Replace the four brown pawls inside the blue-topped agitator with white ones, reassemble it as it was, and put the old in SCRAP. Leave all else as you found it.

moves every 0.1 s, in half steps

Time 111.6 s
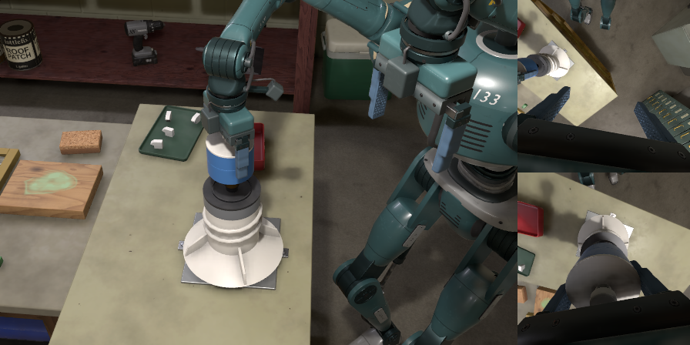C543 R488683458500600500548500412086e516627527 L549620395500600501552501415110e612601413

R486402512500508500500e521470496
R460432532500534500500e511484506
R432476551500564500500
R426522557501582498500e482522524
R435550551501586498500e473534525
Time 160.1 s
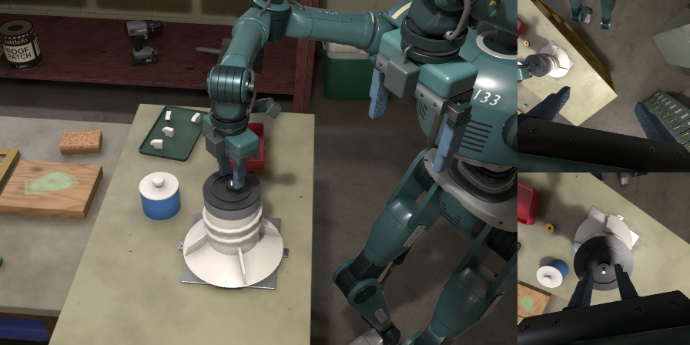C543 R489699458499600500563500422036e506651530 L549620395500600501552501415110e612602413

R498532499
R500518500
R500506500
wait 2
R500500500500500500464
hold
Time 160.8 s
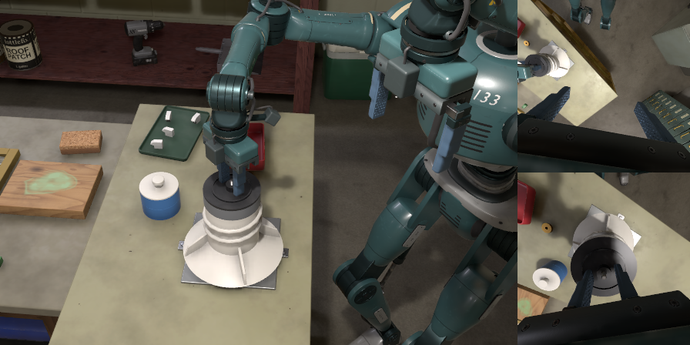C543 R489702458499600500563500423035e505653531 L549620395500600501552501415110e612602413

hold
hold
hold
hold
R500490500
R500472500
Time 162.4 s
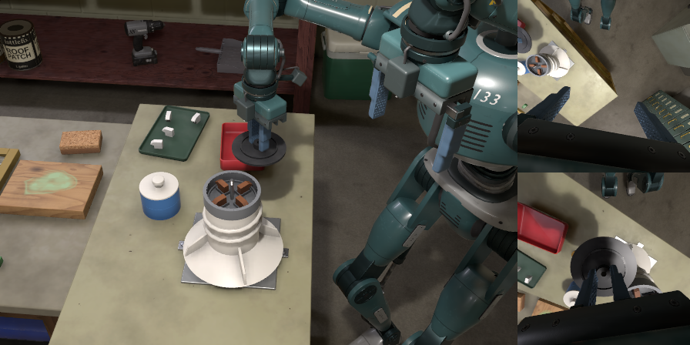C543 R503703489499600499563500423022e508655563 L549620395500600501552501415110e612601413

R532606573503500500500
R526618555
R516622535
R507626518
R501608506
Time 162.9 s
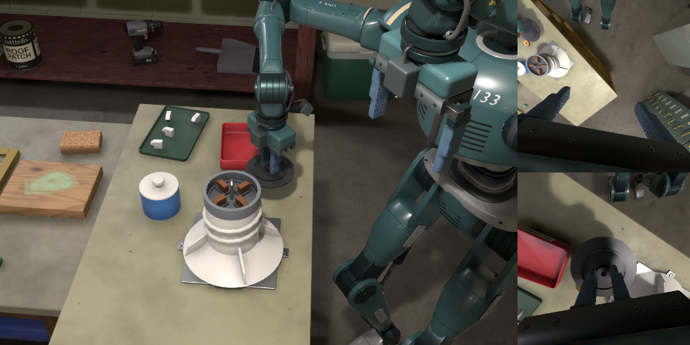C543 R509733501500600500563500423022e512667575 L549620395500600501552501415110e612602413

R502584501
R500558500e496514492
R500540500
R498522499
hold
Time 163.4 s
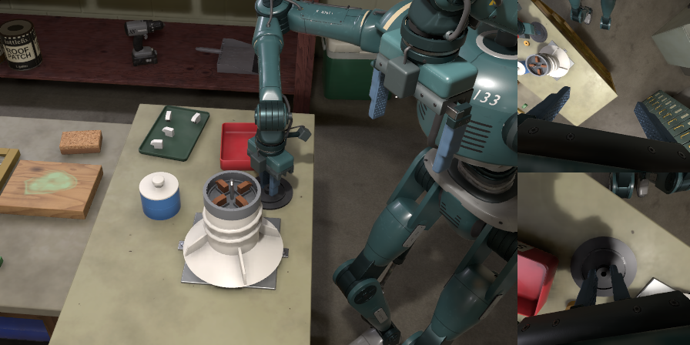C543 R509748502500600500564500423022e511672573 L549620395500600501552501415110e612602413

hold
hold
R500500500
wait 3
R500500500500500500514
hold
hold
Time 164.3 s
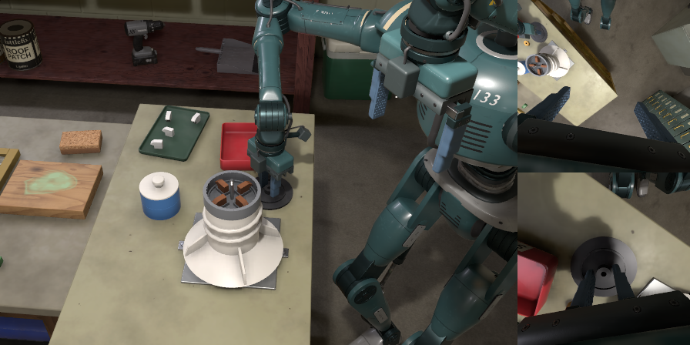C543 R509748502500600500564500423035e511672573 L549620395500600501552501415110e612602413

hold
R498494499500500500486
R498476496
R497452488
R491424473500500500497
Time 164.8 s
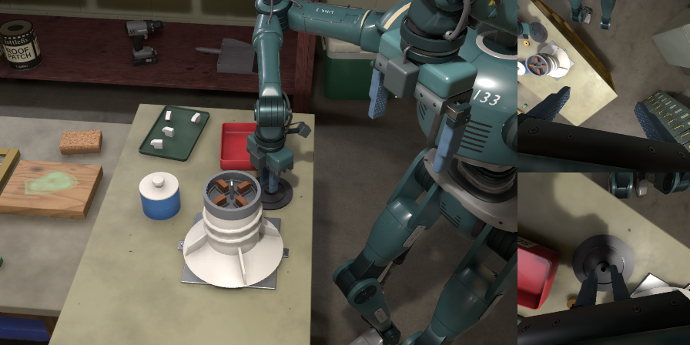C543 R509743501500600500563500423022e511670573 L549620395500600501552501415110e612602413

R486406459
R482394451
R480388447e484454455
R480386444e486446449
R478392440 Le499496507
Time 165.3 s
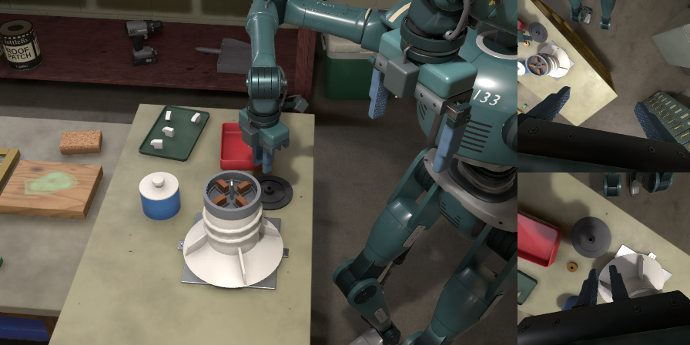C543 R504716488499600500563501423020e507659562 L549620395500600501552501415110e612602413

R474400429498500499503
R470418418
R467452409
R467480412
R476506436
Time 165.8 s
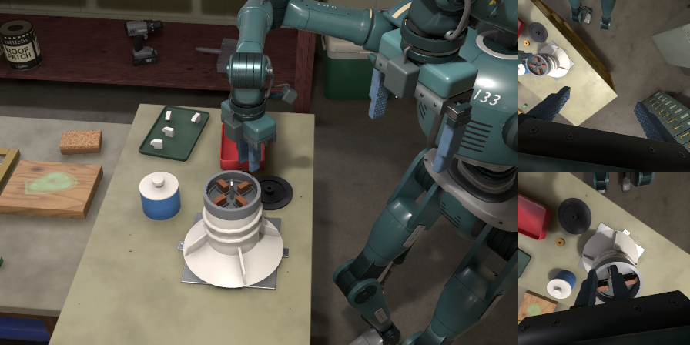C543 R496698467500600500563500423023e505651541 L549620395500600501552501415110e612601414

R486516466
R493512487
hold
hold
hold
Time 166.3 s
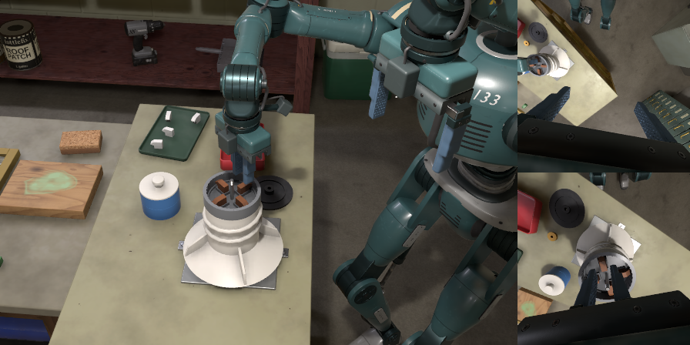C543 R494700462500600500563500423023e505652536 L549620395500600501552501415110e612601414

R499518502500498500500
R499534502500494500500
R502538501
R500530500
R500518500
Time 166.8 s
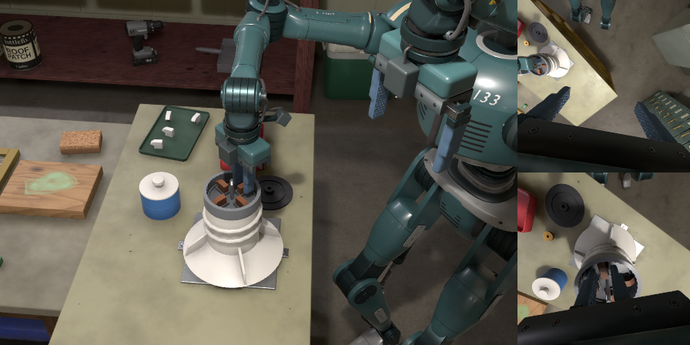C543 R494707463500600500565500424023e505655536 L549620395500600501552501415110e612601414

hold
hold
R500500500500500500477
hold
hold
hold
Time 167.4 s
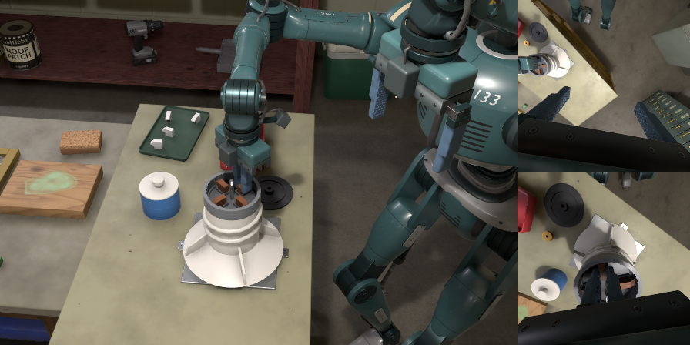C543 R494708463500600500565500424011e504656536 L549620395500600501552501415110e612601414

R500496500
R500482500
R502462501
R501446506
R501440516
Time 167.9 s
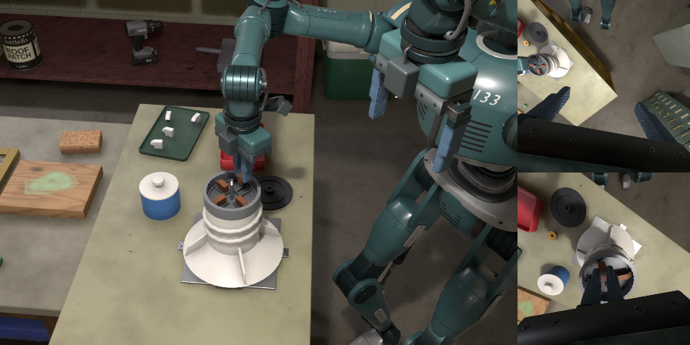C543 R494699463500600500565500424010e505653537 L549620395500600501552501415110e612601414

R498450542500508500500
R497470569500516500500
R497500596500524500500
R496528610501526498500e514512607
R495548615501530498500
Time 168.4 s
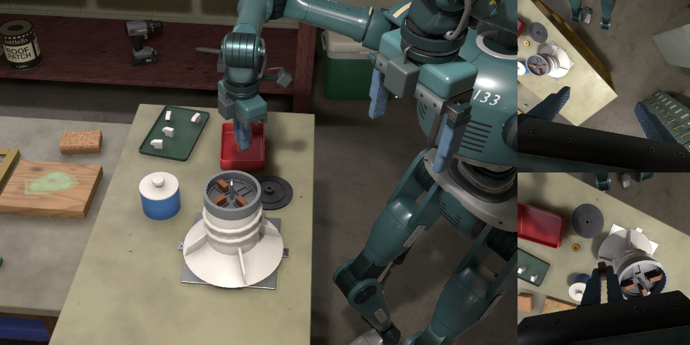C543 R494698485500600500551500414010e507652555 L549620395500600501552501415110e612601414

R496558610501532498500
R497566609502530501500
R496566606502528501500
R496568606500528500500
R495568605501530498500
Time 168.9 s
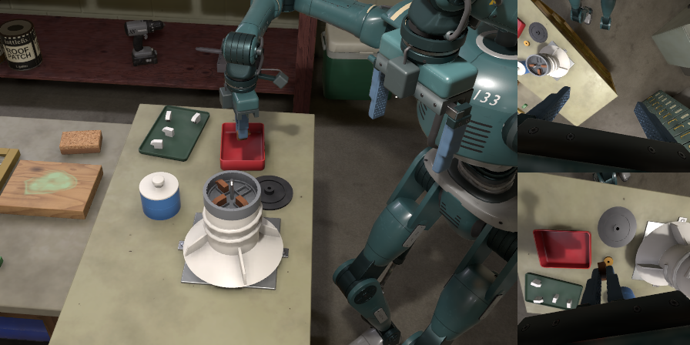C543 R493715513500600499526500403010e516661582 L549620395500600501552501415110e612601414

R496574600500530500500
R496580590502528501500
R497594566502518501500
R497596536
R498586516
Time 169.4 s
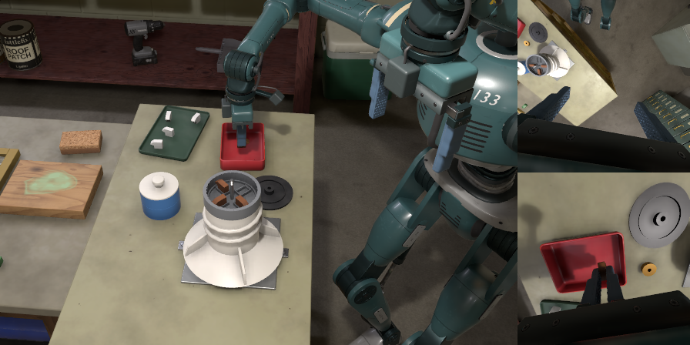C543 R492738530500600500510500401010e527668595 L549620395500600501552501415110e612601414

R499560504
R500540500500500500500
R500526500
R500516500
hold
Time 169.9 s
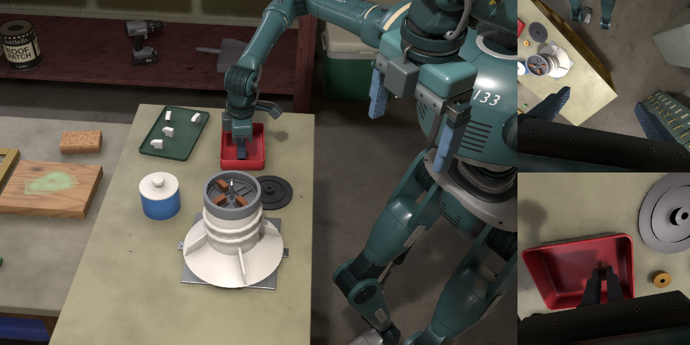C543 R492746531500600500510500401010e526670594 L549620395500600501552501415110e612601414

hold
hold
R501500498500500500512
hold
hold
hold
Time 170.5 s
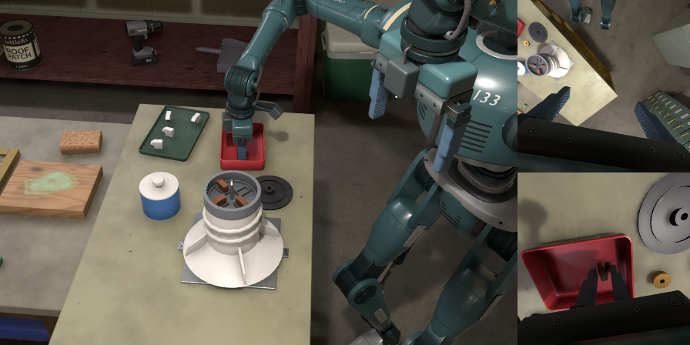C543 R492746531500600500510500401022e526670594 L549620395500600501552501415110e612601414

R498490499
R498472499
R496446502
R491420505
R465422516500508500503e504482505
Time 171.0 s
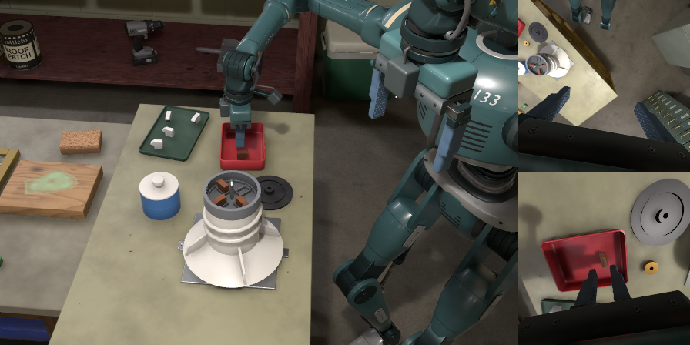C543 R491733531499600500510500400023e527669596 L549620395500600501552501415110e612601414

R430448532500520500500e494484495 Le501500498
R403484544500528500500
R392510548500530500500
R391522550500530500500
R392526548500528500500
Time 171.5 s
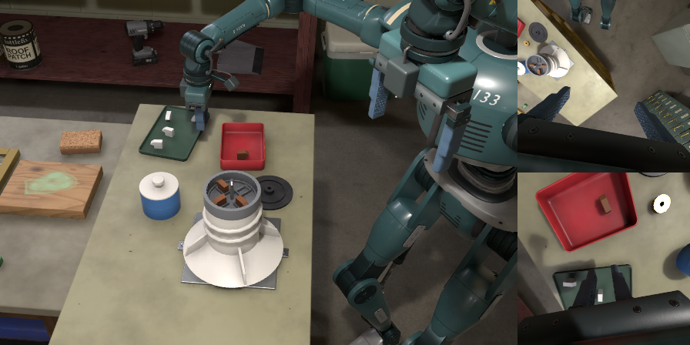C543 R465732543500600500485500401025e523667591 L549620395500600501552501415110e612601414

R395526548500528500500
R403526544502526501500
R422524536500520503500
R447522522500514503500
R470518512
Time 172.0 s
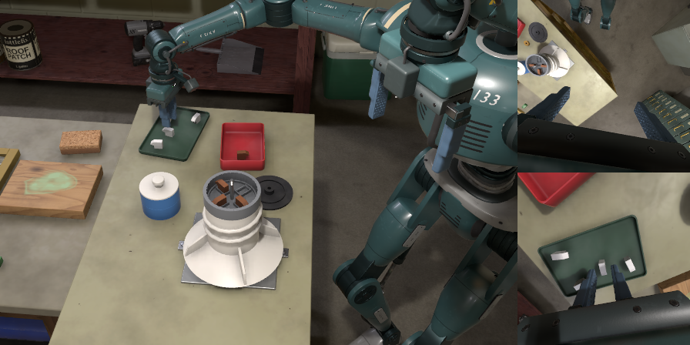C543 R445738552500600500467500406025e514669579 L549620395500600501552501415110e612601414

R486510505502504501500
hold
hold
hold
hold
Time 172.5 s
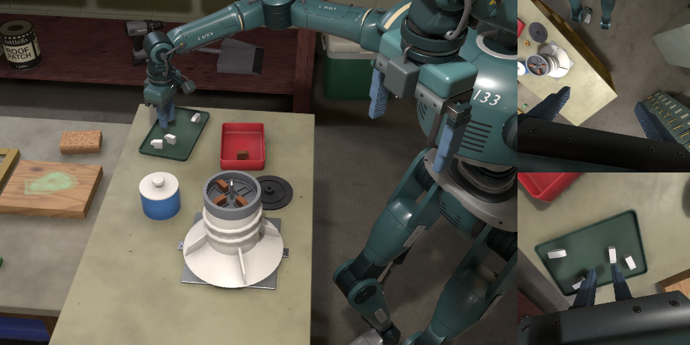C543 R444738552500600501466500406025e513670577 L549620395500600501552501415110e612601414

R507502488500506500492
R512506474500512500500
R514518468500514500500
R512532471500512500500e496502492
R506534482498508499500 Le500500500
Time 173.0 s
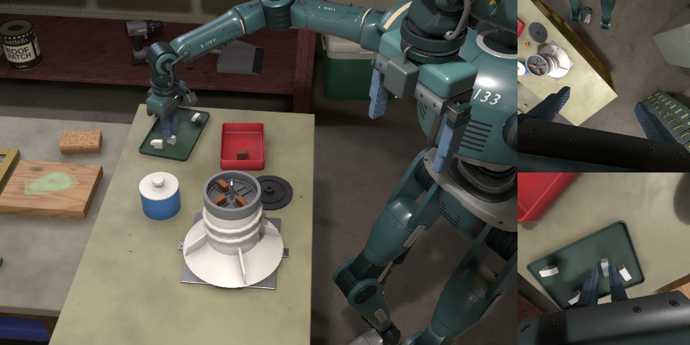C543 R447743546500600500457500410017e513670577 L549620395500600501552501415110e612601413

R503528492
R500518500
hold
hold
hold
R500500500502500501483
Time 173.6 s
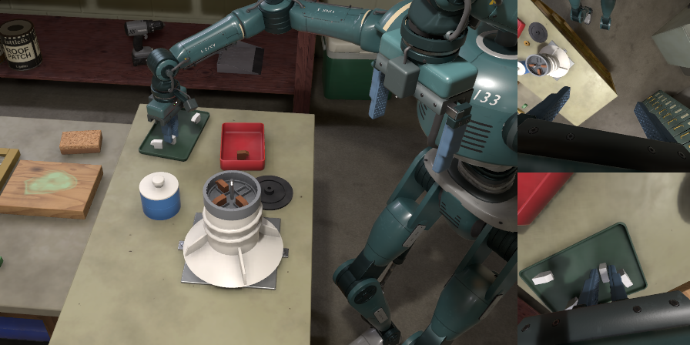C543 R447746546500600500457500410017e512672576 L549620395500600501552501415110e612601414

hold
R500500500500500500500
hold
R500490500
R500472500
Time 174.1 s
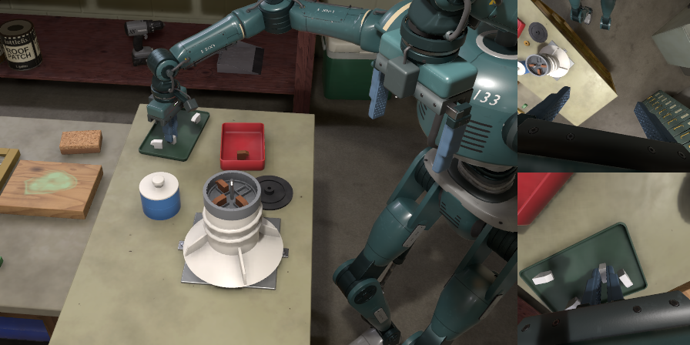C543 R447745546500600500457500410010e513672576 L549620395500600501552501415110e612601414

R502448497
R506428492
R514420475500512500500
R524420456500532500500e504468505
R539430434501550498500e501466498
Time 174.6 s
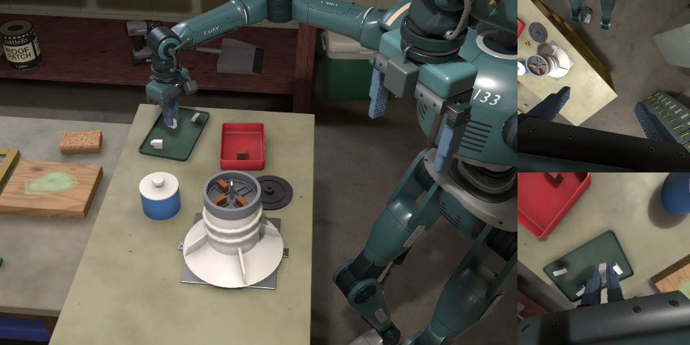C543 R450728541499600500447500415010e514666579 L549620395500600501552501415110e612601414

R549440417500562497500e498476493
R555448406500566497500e494482485
R554450400500570500500
R557450400501570498500
R556450402500570497500
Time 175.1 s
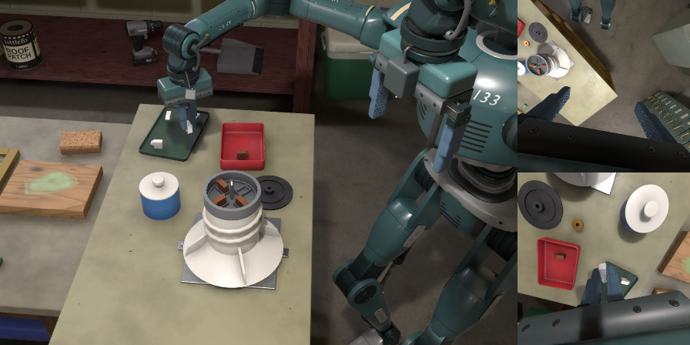C543 R464713517499600501409500459010e512660574 L549620395500600501552501415110e612601414

R556450402498570499500
R556452402500570500500
R557452400500572500500e484466439
R557456400500574500500
R559462397500574500500
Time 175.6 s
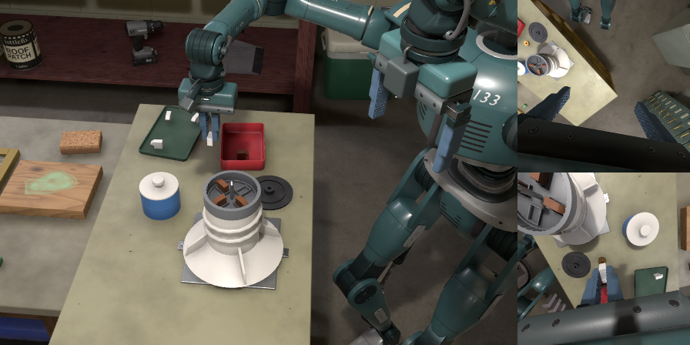C543 R478701491499600500402499521010e508652559 L549620395500600501552501415110e612601414

R559472397500568497500
R557480400498564499500
R555492406500562500500
R546506421500552500500
R532522446500536500500
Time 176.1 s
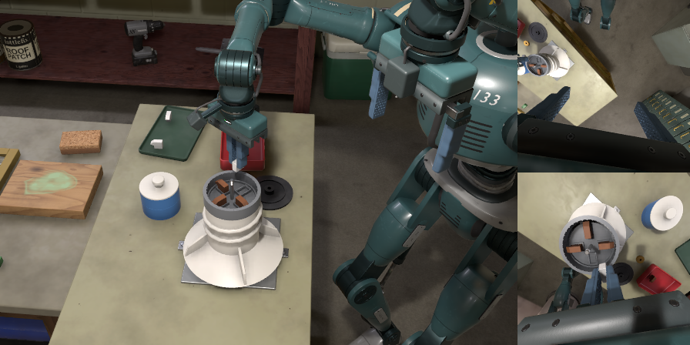C543 R493697466499600500428499570010e506648539 L549620395500600501552501415110e612601414

R515532474500520500500e500502477
R506536489
R500526497
R500514500
hold
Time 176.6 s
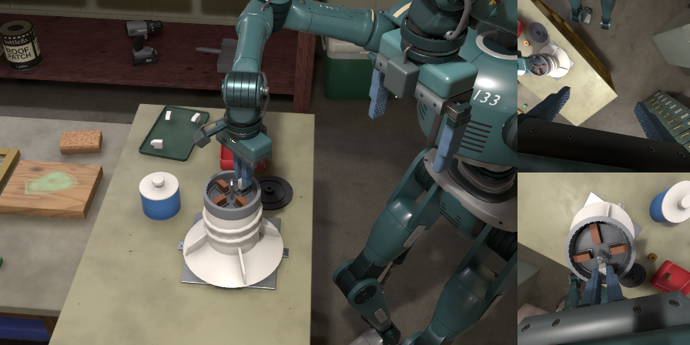C543 R495704463499600500435499576010e506649536 L549620395500600501552501415110e612601414

hold
hold
R497506500
R494512501
R497514500
R498512499
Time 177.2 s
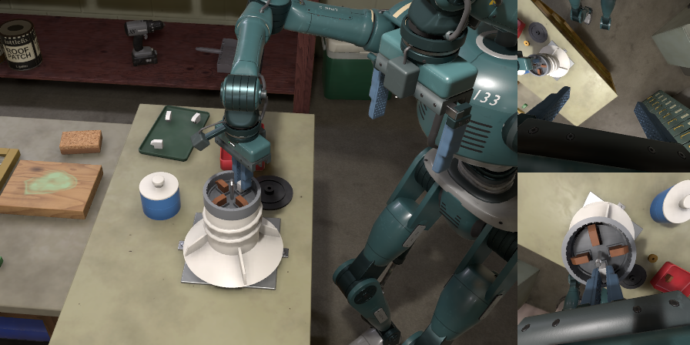C543 R494706463500600500434499575010e506650536 L549620395500600501552501415110e612601414

R500512500
R500512500
hold
hold
R500504500500500500512
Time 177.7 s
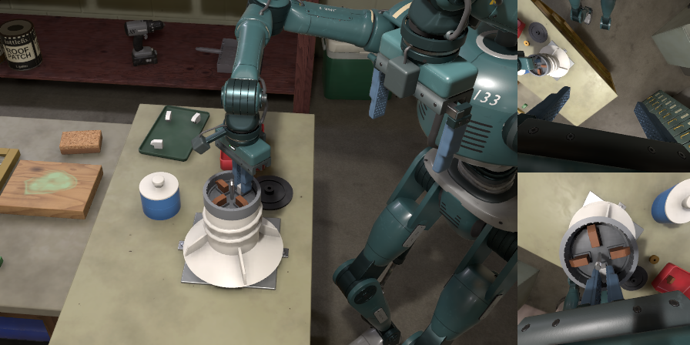C543 R494707463499600500434499575010e505651536 L549620395500600501552501415110e612601414

hold
hold
hold
R500496500
R500480500
R498458499
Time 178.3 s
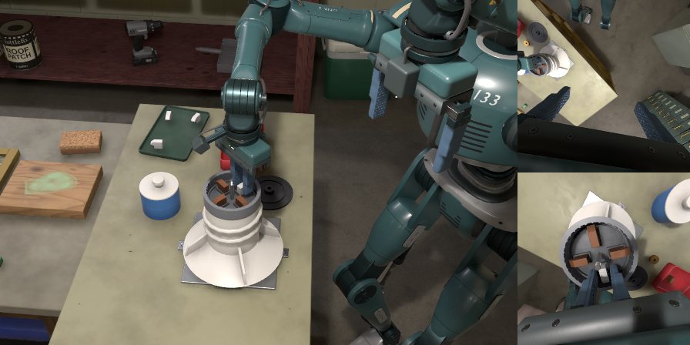C543 R494707463499600500434499576022e506651536 L549620395500600501552501415110e612601414

R491428493
R479414481
R457448461
R442502448
R455552460501500498500
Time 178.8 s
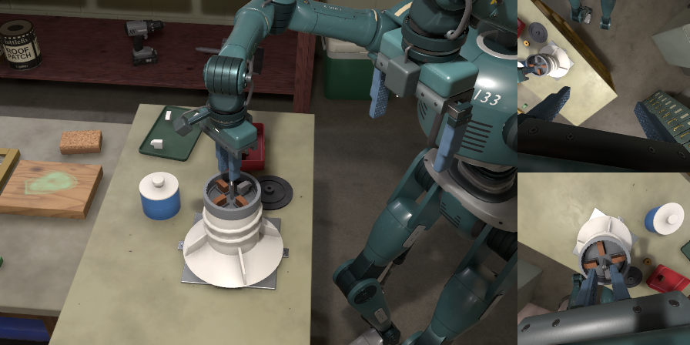C543 R486694456499600500435499576022e508646527 L549620395500600501552501415110e612601414

R479578484
R496570499
R499546502
R498522499
hold
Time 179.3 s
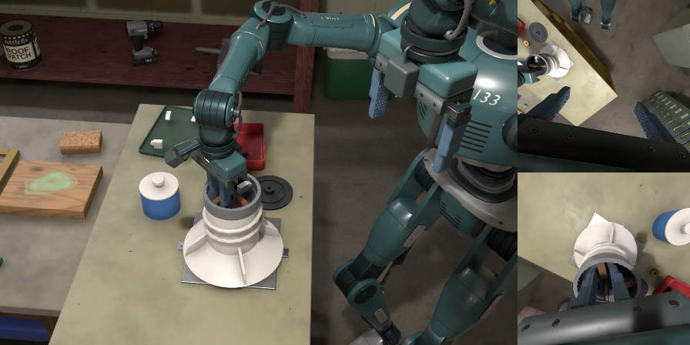C543 R483707453500600501434499576022e507653524 L549620395500600501552501415110e612601414

hold
hold
R500500500500500500478
hold
hold
hold
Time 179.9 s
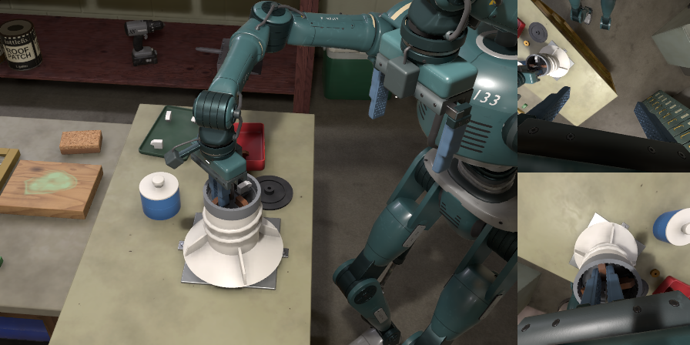C543 R483708453500600500434499576010e507653524 L549620395500600501552501415110e612601414

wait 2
R500488500
R502470501
R502452501
R500440500
R499432504
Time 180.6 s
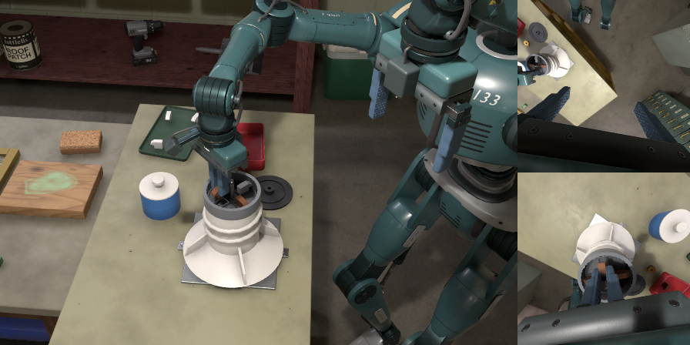C543 R484699454500600500435499576010e507649524 L549620395500600501552501415110e612601414

R501430508
R502434524
R504440544500498500500e504466541
R508456572500494500500
R509484600500492500500
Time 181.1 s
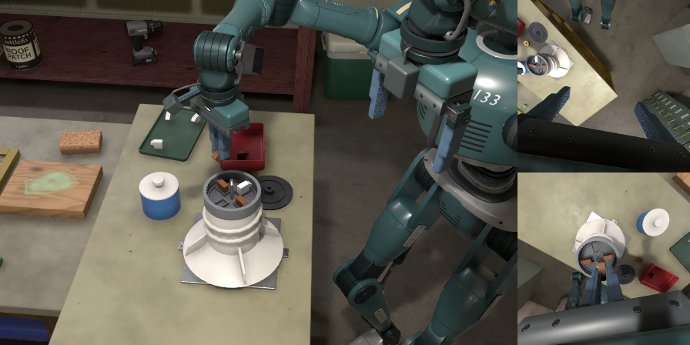C543 R484683463499600500433499574010e508641532 L549620395500600501552501415110e612601414

R510514619500492500500
R509536623500492500500
R508554620501492498500
R510564614501492498500
R509570613501492498500
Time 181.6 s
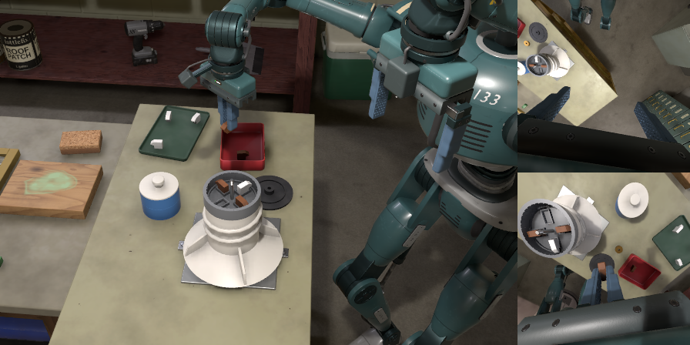C543 R487693493499600500428500569010e510649564 L549620395500600501552501415110e612601414

R508570610500492500500
R508570610500492500500
R510572609500492500500
R510570609501492498500
R510570609503492500500
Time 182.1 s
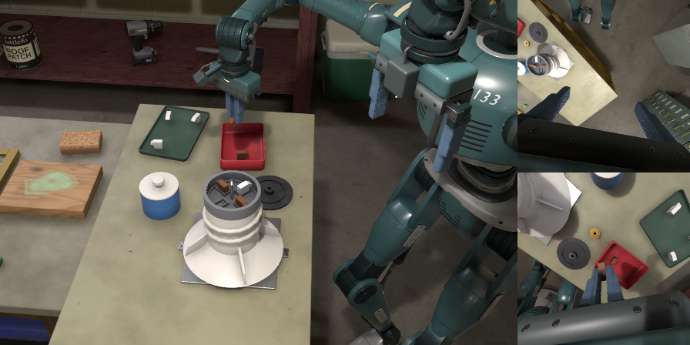C543 R490711522500600500423500564010e521661589 L549620395500600501552501415110e612601414

R508572607502492501500
R507576602500492500500
R507588586500492500500
R505600559
R503598532
